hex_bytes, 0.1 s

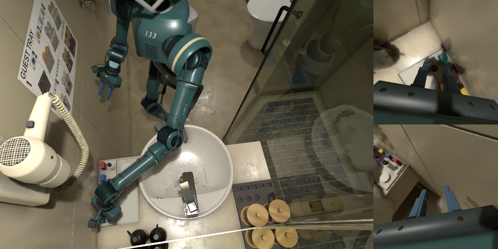R -370 930 580, -42 74 -53, -79 0 62, 35. L -299 998 42, -23 92 -32, -83 -1 56, 30. Base. Camera 1912, 3 91 42, 100 -3 0

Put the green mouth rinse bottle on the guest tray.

800800800800800800AE2800800800800800800B94800800800
